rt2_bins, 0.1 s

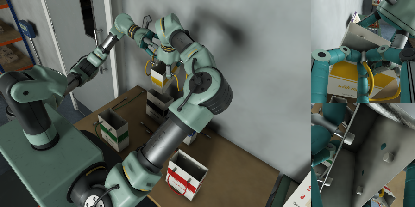R 566 -4 1342, 42 21 -88, 11 -98 -18, 67, tips 0 -47 146, 34 22 146, -28 24 144. L 582 41 1393, 7 -97 -22, -81 -18 55, 6, tips 0 14 132, 9 -7 133, -7 -5 132. Base. Camera -44 -408 1801, 59 44 -68, 64 -76 6

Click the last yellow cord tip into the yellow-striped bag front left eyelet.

0 128 128 128 128 128 128 162 128 128 128 128 129 129 127 129 129 128 129 128 128 128 128 240 128 129 128 129 128 129 127 128 129 128 128 128
